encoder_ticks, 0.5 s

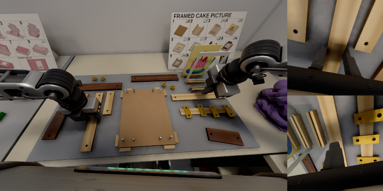R joints 116 68 -123 128 -102 68 -34, 394 -261 76, 28 3 -96, -96 -9 -28, 0. L joints 95 67 -113 141 -103 77 -98, 273 223 22, 0 0 -100, 12 -99 0, 35. Torso joints 342. Base. Head 2 53. Camera 114 3 406, 60 2 -80, 4 -100 0
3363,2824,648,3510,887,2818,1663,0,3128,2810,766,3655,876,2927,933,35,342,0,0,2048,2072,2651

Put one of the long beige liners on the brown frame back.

3363,2824,647,3510,887,2818,1663,0,3165,2815,802,3666,939,2961,929,1,342,0,0,2048,2071,2650
